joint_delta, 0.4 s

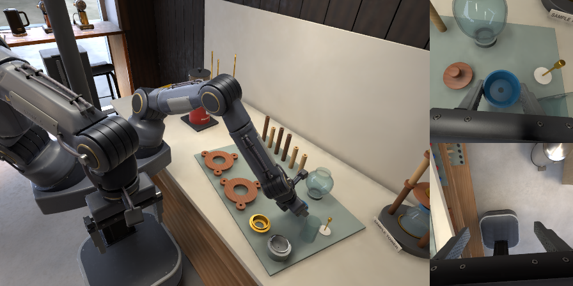R joints -33 38 -14 75 -11 75 25, 511 -57 318, 0 0 -100, 0 -100 0, 110. L joints 4 62 -29 75 -59 35 113, 569 501 60, 12 63 -77, 98 -18 0, 58. Torso joints 581. Base. Camera 851 -121 781, -63 50 -60, 60 80 4

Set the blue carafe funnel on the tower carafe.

R499499500498500503500500 L474423481599518546563490 T498 B500500500
